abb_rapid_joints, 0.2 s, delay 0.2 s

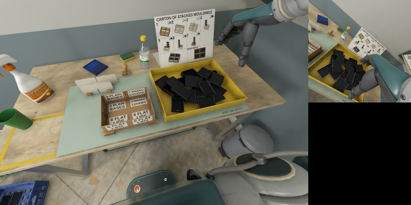R joints 33 119 -12 123 107 -62 27, 388 -340 339, 0 0 -100, 100 0 0, 96, tips 15 -12 123, 21 106 124, 4 106 125, -13 107 122, -28 104 102. Torso joints 626. Base. Camera 116 -20 556, 55 -15 -82, -26 -97 0
MoveAbsJ [33.1,118.8,-11.8,123.4,107.3,-62.0,26.8], vmax, fine, tool0;
g_MoveTo 96.0;
Set_thumb [14.9,-12.0,123.1];
Set_index [21.1,105.6,124.2];
Set_middle [3.9,106.3,125.3];
Set_ring [-12.6,106.7,121.6];
Set_little [-28.2,104.4,102.2];
Set_torso [625.6];
Set_base [0.0,0.0,0.0];

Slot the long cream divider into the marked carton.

MoveAbsJ [33.6,118.5,-12.8,123.0,107.3,-61.9,26.2], vmax, fine, tool0;
Set_base [-7.1,15.6,-0.9];
